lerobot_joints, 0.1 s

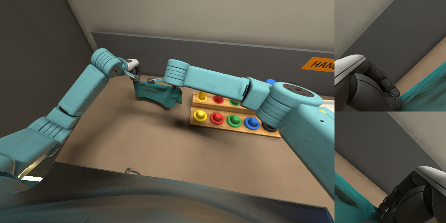R joints 73 5 -85 85 24 -85 84, 545 35 977, 14 -1 -99, 99 -6 14, 0, tips 15 32 124, 21 45 124, 4 45 124. L joints 35 31 -28 106 21 -77 30, 556 224 977, 14 -1 -99, -99 5 -14, 0, tips 16 -38 123, 20 -53 125, 4 -54 124. Torso joints 370. Base. Head 9 57. Camera 117 10 1412, 53 8 -84, 15 -99 0
{"right_j1.pos": 73.3, "right_j2.pos": 5.3, "right_j3.pos": -85.0, "right_j4.pos": 85.1, "right_j5.pos": 23.9, "right_j6.pos": -85.1, "right_j7.pos": 83.8, "right_grip.pos": 0, "right_thumb_x.pos": 15.0, "right_thumb_y.pos": 32.1, "right_thumb_z.pos": 124.0, "right_index_x.pos": 21.5, "right_index_y.pos": 45.2, "right_index_z.pos": 123.9, "right_middle_x.pos": 4.3, "right_middle_y.pos": 45.3, "right_middle_z.pos": 124.0, "left_j1.pos": 35.0, "left_j2.pos": 30.6, "left_j3.pos": -27.9, "left_j4.pos": 106.4, "left_j5.pos": 20.7, "left_j6.pos": -77.2, "left_j7.pos": 30.1, "left_grip.pos": 0, "left_thumb_x.pos": 15.6, "left_thumb_y.pos": -38.4, "left_thumb_z.pos": 123.3, "left_index_x.pos": 20.5, "left_index_y.pos": -53.1, "left_index_z.pos": 125.0, "left_middle_x.pos": 4.3, "left_middle_y.pos": -53.7, "left_middle_z.pos": 124.4, "t1.pos": 369.8, "forward.pos": 0.0, "left.pos": 0.0, "turn_left.pos": 0.0, "pan.pos": 8.5, "tilt.pos": 57.3}

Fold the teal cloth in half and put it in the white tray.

{"right_j1.pos": 74.1, "right_j2.pos": 7.8, "right_j3.pos": -86.2, "right_j4.pos": 91.1, "right_j5.pos": 24.1, "right_j6.pos": -87.6, "right_j7.pos": 85.8, "right_grip.pos": 0, "right_thumb_x.pos": 15.9, "right_thumb_y.pos": 40.5, "right_thumb_z.pos": 121.4, "right_index_x.pos": 20.0, "right_index_y.pos": 41.8, "right_index_z.pos": 122.8, "right_middle_x.pos": 4.5, "right_middle_y.pos": 44.2, "right_middle_z.pos": 123.2, "left_j1.pos": 33.2, "left_j2.pos": 31.1, "left_j3.pos": -27.7, "left_j4.pos": 111.2, "left_j5.pos": 19.7, "left_j6.pos": -79.9, "left_j7.pos": 32.1, "left_grip.pos": 0, "left_thumb_x.pos": 15.8, "left_thumb_y.pos": -44.6, "left_thumb_z.pos": 121.3, "left_index_x.pos": 20.5, "left_index_y.pos": -48.1, "left_index_z.pos": 123.0, "left_middle_x.pos": 4.4, "left_middle_y.pos": -52.9, "left_middle_z.pos": 123.9, "t1.pos": 369.2, "forward.pos": 0.1, "left.pos": -0.1, "turn_left.pos": 0.0, "pan.pos": 8.4, "tilt.pos": 57.4}
